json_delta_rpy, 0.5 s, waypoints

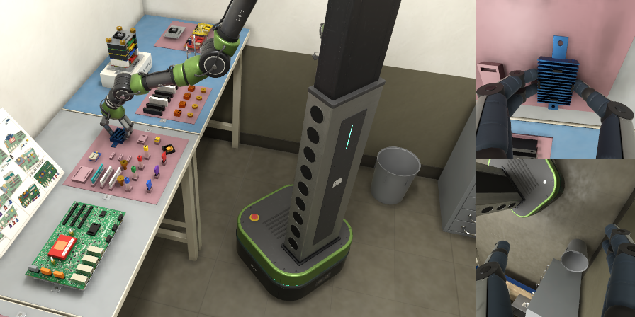R 293 -377 800, -26 18 -95, 83 -46 -31, 126, tips 0 -75 146, 12 74 147, -12 74 147. L 402 636 875, -4 -3 -100, 76 65 -5, 45, tips 0 32 145, 12 -30 147, -12 -31 147. Base. Camera -900 1022 2000, 58 -43 -70, -58 -82 2

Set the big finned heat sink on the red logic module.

{"right": {"position": {"x": -0.4, "y": 0.5, "z": 0.5}, "index": {"index_x": 0.0, "index_y": -0.1, "index_z": 0.0}, "middle": {"middle_x": 0.0, "middle_y": -0.1, "middle_z": 0.0}}, "left": {"position": {"x": 7.4, "y": -5.6, "z": 64.6}, "rotation": {"roll": -0.3, "pitch": 0.3, "yaw": -0.2}, "grip": 0.23, "thumb": {"thumb_x": 0.0, "thumb_y": -28.0, "thumb_z": -10.0}, "index": {"index_x": 0.0, "index_y": 21.9, "index_z": -6.3}, "middle": {"middle_x": 0.0, "middle_y": 22.0, "middle_z": -6.1}}, "base": {"forward": -0.3, "left": 0.3, "turn_left": 0.0}}
